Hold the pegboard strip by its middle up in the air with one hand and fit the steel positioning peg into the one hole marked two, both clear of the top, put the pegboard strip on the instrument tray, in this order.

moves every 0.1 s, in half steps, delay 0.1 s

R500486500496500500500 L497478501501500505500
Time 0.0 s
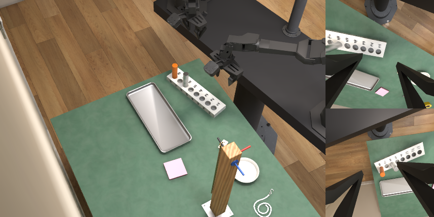C555 R530825578500600501563501423066 L563843527502600500563499422066

R497484501493496500500 L495474501501504510500
R493482503490488501500 L490466505502510515500
R492486502488478500500 L482464510504518524500
R490488501488468500497 L475464515507526532500
R490490501486462501500 L468464518508532537500
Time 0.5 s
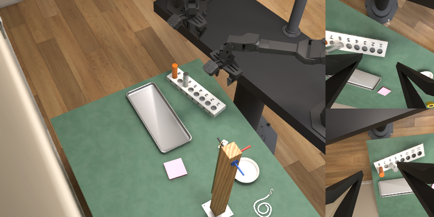C555 R529827578500600501568501426066 L562843527499600500560501420066

R490492501486460501500 L462464517509534540500
R490494501484458500500 L459466518509534540500
R488496500484458500500 L459468518507534539500
R489496498484458500500 L460468516507534539500
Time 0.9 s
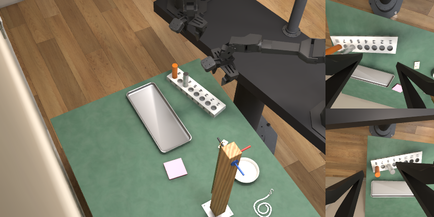C555 R528830577500600498582499443063 L556844530484599505543512411066

R488494497486458501497 L460468516507534539500
R488494497486458501500 L459474515508534537500
R488494497486458501500 L459486515509534536500
R487496499486458501500 L460494513508534533500
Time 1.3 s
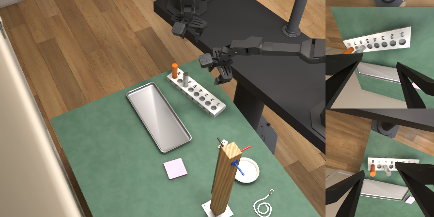C555 R526834577501600495594497465060 L550846533470595512522519404066

R488496500486458501500 L460500513508532533500
R489500498486458501500 L460504513507532532500
R489508498488458500496 L459506515508532530500
R488512497488458500500 L460508516508532530500
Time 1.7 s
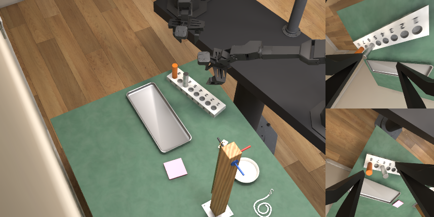C555 R525838577503600493599496489060 L544847535459588523499525403066

R488516497491458499500 L461506514508532530500
R489518496491458499500 L464506513508532530500
R489518496491458499500 L464506513508532530500
R488520497491458499500 L464504513509532531500
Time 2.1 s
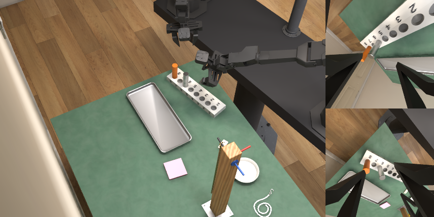C555 R523841576505599490599496514056 L538850538451580534476525406066

R488522497493460500497 L461500511510530534500
R488524497494460499500 L463504511510528534500
R490524497494458499500 L469514509509526531493
R489524496494458499500 L473524510507524532500
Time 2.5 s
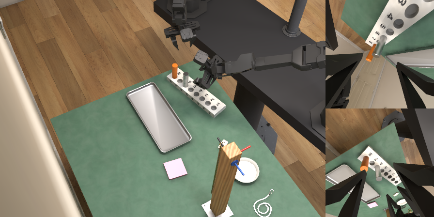C555 R522845576508599488593497537053 L533851541446570547453522414066

R489524496493458500500 L474530508505520534489
R488524497493460500500 L474532508505518538500
R489524498493458500497 L476532509507516539487
R489522498494462499500 L477530507507514535500
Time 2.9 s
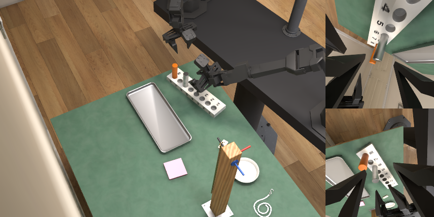C555 R520849576511599487581499559053 L529856543442559557437513423055

R492518498494470499500 L482524503507510527500
R492512498496480500500 L487514502506506517500
hold
R497502498498496499500 L496496500504500505500
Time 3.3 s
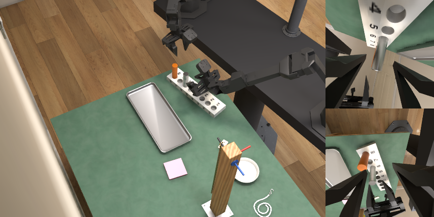C555 R519852576513598487568501574050 L526862544438547563430502429053

hold
hold
hold
hold
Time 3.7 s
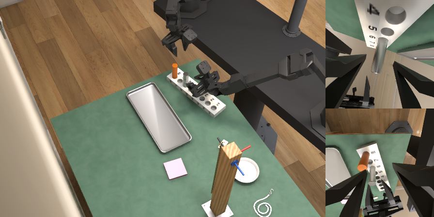C555 R518853575514598487567501574050 L526863544437546563430502429053

L490490505
L480492514502500504500
L471498525
L463502534501502505492
L461506537
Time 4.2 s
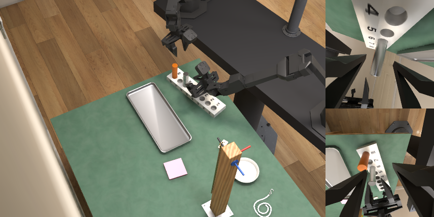C555 R518853575514598487567501574050 L525864545438546563430503429053

L463506534502502504490
L468502530
L471498525
hold
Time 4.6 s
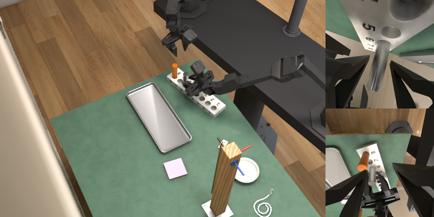C555 R518853576514598487567500574050 L521868550438546564429504429040

L484486511
hold
L490478505500500504460
hold
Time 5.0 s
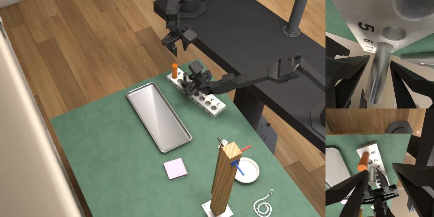C555 R518853576514598487567500574050 L519870552439546564429504430040

hold
L491476504501500505500
hold
hold
L489462503500506507500
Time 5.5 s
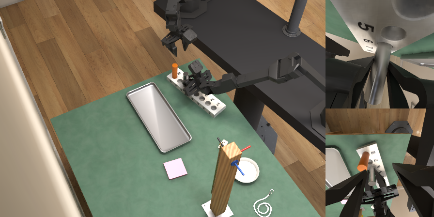C555 R518853576514598487567500574050 L519870552439546564429504430022

L489448503502512508500
L491432504502522508500
L491418504504526509500
L487410499502524508500
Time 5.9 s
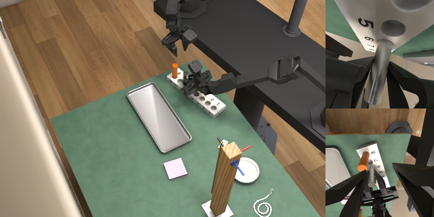C555 R518853576514598487567500574050 L519868552443546568424504435022

R500496496 L477402491501520510500
R505496487497500501500 L464388471
R511494474493500503500 L453376446499504509500
R523498453492498505500 L449374418500498507500
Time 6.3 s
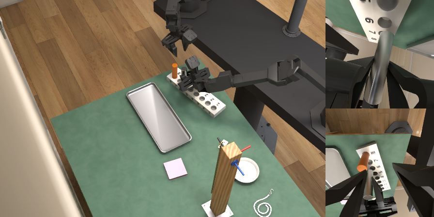C555 R519853575514598487567500574050 L517858551451546574418503443022

R537502434491498507500 L451376396499494509500
R549512418490496508500 L457384377499492509500
R558520411489496510500 L464394366499490509500
R556532415489496507500 L470404370501490510500
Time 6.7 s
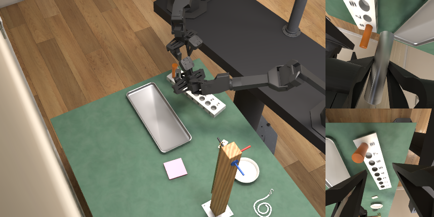C555 R524855567511598485566504575050 L511846536449546572419503441022

R550542428 L477414383501490510500
R542552441 L484426411501492510500
R535558453 L490438438
R530554462 L493446465
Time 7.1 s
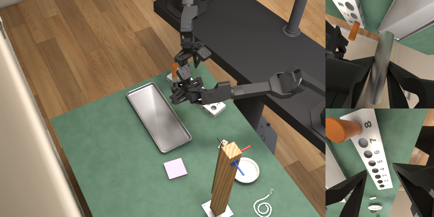C555 R531863557509598483565508575050 L508839519445546570422503437022

R524548468
R519536472
R515526474
R512514479494500499500
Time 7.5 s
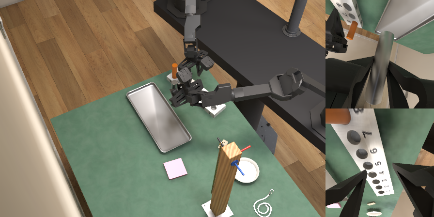C555 R535872554508598483565508576050 L508838516445546569423502437023

R510506480
R508498484
hold
hold
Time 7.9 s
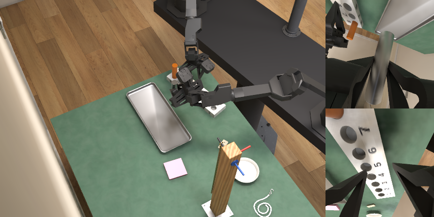C555 R536875553509598482565508575050 L508838516445546569422502437023

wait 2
R503494488498498499500
R501500487499498497500
R501508487502498497500
R500512484503498495500
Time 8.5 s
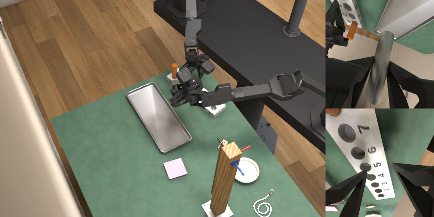C555 R536876552509598483565507576050 L507838516445546569422502437023

R501514482
R504514481498500496500
R506514483
R506514483
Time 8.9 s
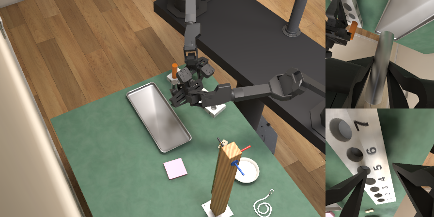C555 R536880552511598486564504577050 L507838516445546569422502437023

R506514483
R506510483
R505504484
hold
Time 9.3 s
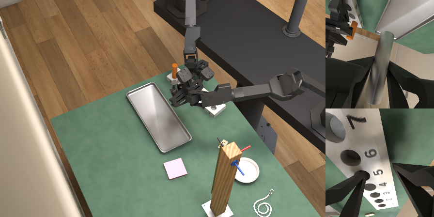C555 R537884551512598486565504576050 L507838516445546569422502437023

L496458500500498507500
hold
R504488486496498500460
R504488486496498500460
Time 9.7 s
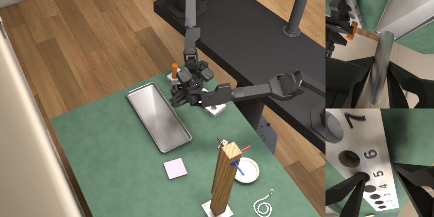C555 R537885551512598485565504576050 L508838516445547569423503437022

R504488489496498500460
hold
hold
hold
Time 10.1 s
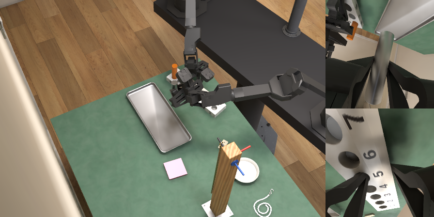C555 R537885550512598485565504576040 L508838515445547569423503437023

hold
hold
R505474480
R503460472493500500500
R499446462
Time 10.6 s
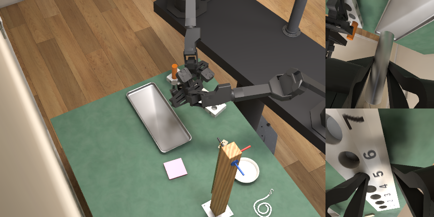C555 R537885550512598486565503576040 L508838515445547569423503437023

R494432455
R483428455
R467428457491500499500
R444430462491502499500
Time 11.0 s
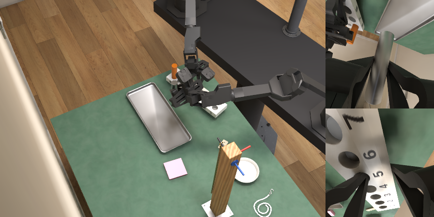C555 R536879546512598485564504576040 L507838515445547569423503437023

R422430467
R403434475
R393436480 L497456501
R384440487 L504460505502504508500
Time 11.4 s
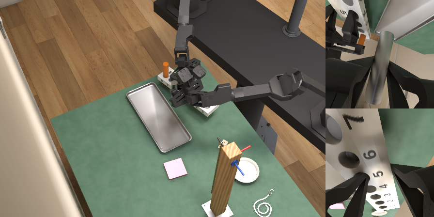C555 R525872543512598485564504576040 L507838515445547569423503437022

R384442491493502500500 L511464509504510509500
R391444495 L517466515504516509500
R402446497 L519470516505516508500
R422452498492502502500 L517472515505514508500
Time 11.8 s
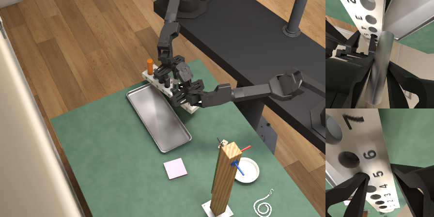C555 R508868544512598485565504576040 L509838517448546572419501441023

R445458495 L513470513505510508500
R467464492 L508468510
L504468505503504507500
R493468489493500500500
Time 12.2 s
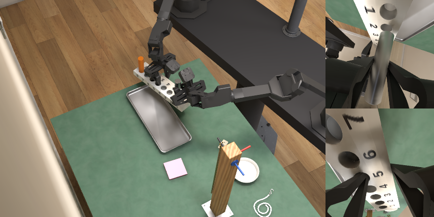C555 R500866545511598484565505575040 L511839518452545575416501445023

hold
hold
L499464502
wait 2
L494466506
L488466509502498508500
L485472514500498507500
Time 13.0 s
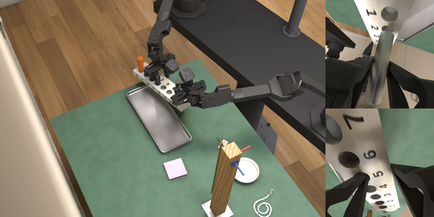C555 R499866545511598485565504575040 L512839519452545576416501446022

L481472519
L482474522
L483476520500500507500
L485472517
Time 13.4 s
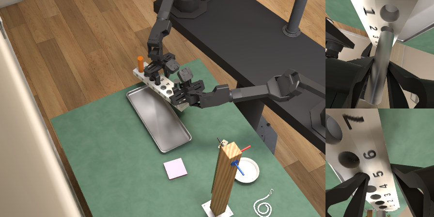C555 R499866545511598485565504575040 L510841520452545575416502446022

L486470512
hold
hold
hold
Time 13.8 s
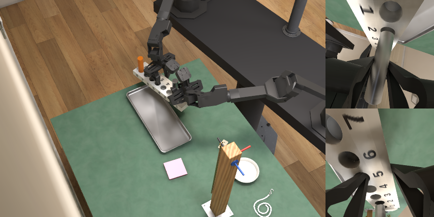C555 R499866545511598485565504575040 L509843522453546575416502446022

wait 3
R496470488
hold
hold
L496460507501502510500
L498462508499504509500
L498464508501506510500
L499466509
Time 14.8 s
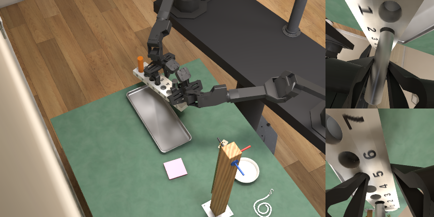C555 R499866545511598485565504575040 L508843522453546575416501446022

L497474505
L495480504503500507500
L495486501
L494490499
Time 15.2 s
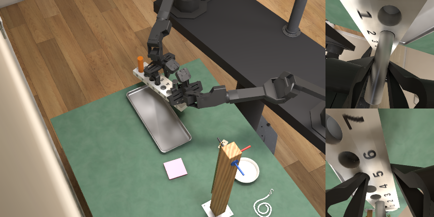C555 R499866545511598485565504575040 L509845523454546576415501448022

L494494499503498507500
L496494500
L496486500
hold
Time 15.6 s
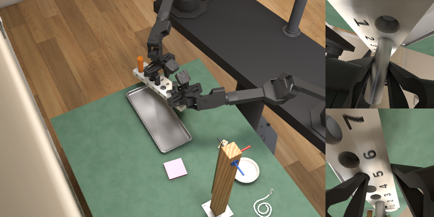C555 R499866545512598485566504575040 L508848523454546576415500448022

hold
hold
L496470500
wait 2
L496470500504498505514
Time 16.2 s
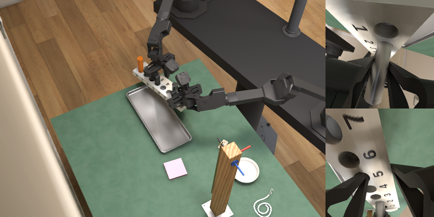C555 R499866545512598485565504575040 L508850523454546576415500448022

hold
hold
hold
L499460495500500507500
L504438489501500510500
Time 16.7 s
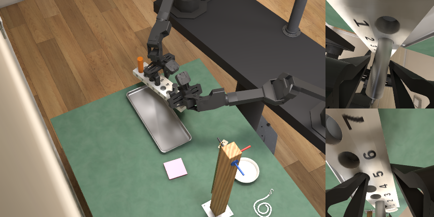C555 R499867545512598485565504576040 L508849523453545576415501447036

L514416476500500512500
L525394459499500513500
R496460479488502500500 L537370450500500516508
R492454470486508501500 L551368446
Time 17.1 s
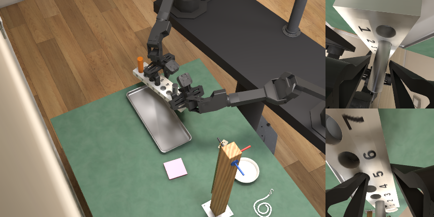C555 R499867545512598485565504576040 L511847519454545576415501448038

R489450452482514499500 L565380453501498514516
R486450433477520496500 L577390465
R486456415475526495500 L574402477500496512506
R486460396474530493500 L561412488
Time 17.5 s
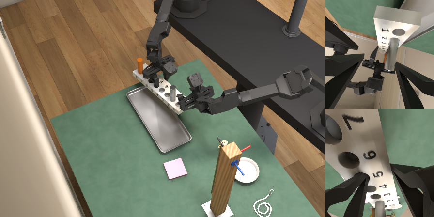C555 R498866541512598481571505571040 L521838512453544576415499448065

R487462390474530493500 L539424493
R488464395475528492500 L523434497
R492462412478522494500
R496460432480516495500
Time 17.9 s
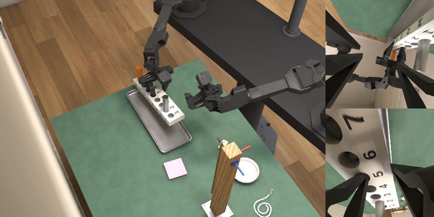C555 R496868527511595472582507557040 L527835511452544576415499447066

R498456452482510499500 L504444498500498512500
hold
hold
hold
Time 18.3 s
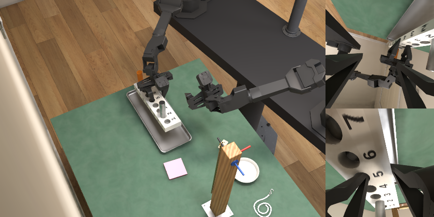C555 R495869522511595470585507552040 L527835511452544576415499447066

R502444478
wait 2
L501444498
hold
R502452480
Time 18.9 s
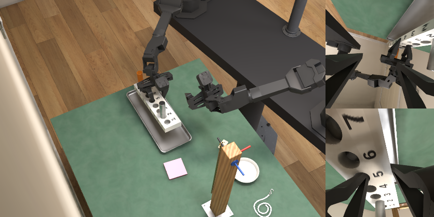C555 R495869522511594469585507552040 L527835511452544576415499447066

R504466481490498501500
R508482484
R509496482491496499500
R509496482
R510498483
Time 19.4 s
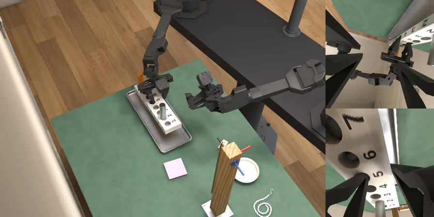C555 R495873522511595470585506552040 L527835511452544576415499447066

R509492482
R508488479
R506484478487498502500
R504480474
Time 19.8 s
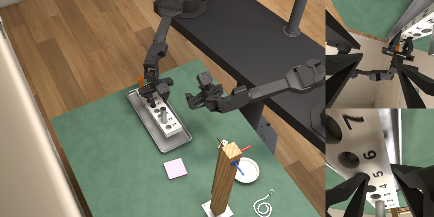C555 R496879521512595470585506553040 L527835511452544576416499447066

R503478472486498501500
R504478470
R504482470486496501508
R507486474
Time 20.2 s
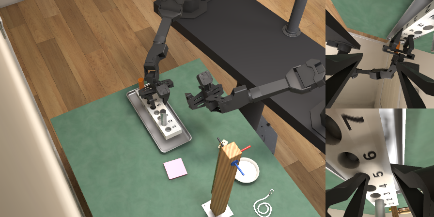C555 R496881520512594469585507553040 L527835511452544576416499447066

R506492478
R508498479488496500500
R509496482
hold
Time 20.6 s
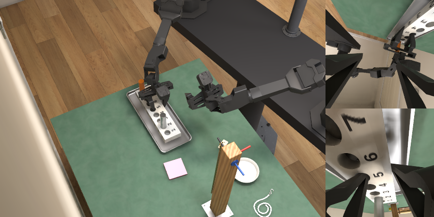C555 R495883519511594468584508553041 L527835511452544576416499446066

hold
hold
R508480486494502499509
R508484486496502500510
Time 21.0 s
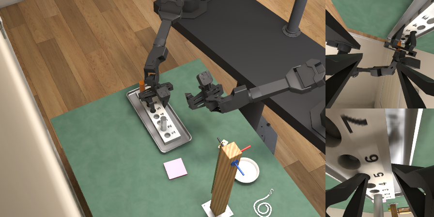C555 R495884519511594467584509554041 L527835511452544576416499446066

R508488486497502501500
R503492488501500503500
R503492490
hold
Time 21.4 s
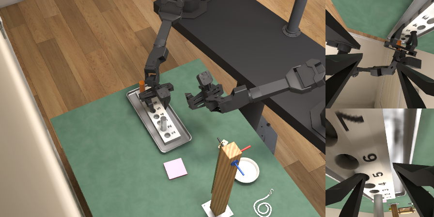C555 R496884518511594467584509553051 L527835511452544576416499446066

R507490492497500501491
hold
R507490492
hold
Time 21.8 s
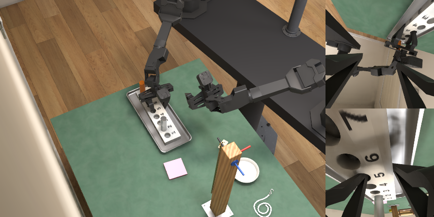C555 R495884518510594468584509553044 L527835511452544576416499446066

hold
R507490492497498501505
hold
hold
hold
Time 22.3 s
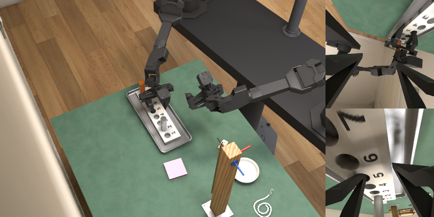C555 R496885518510594468584509553049 L527835511452544576416499446066

R502474492495500501500
R495444490493500500500
R490418494490500501500
R486390503
R489366514487500502500
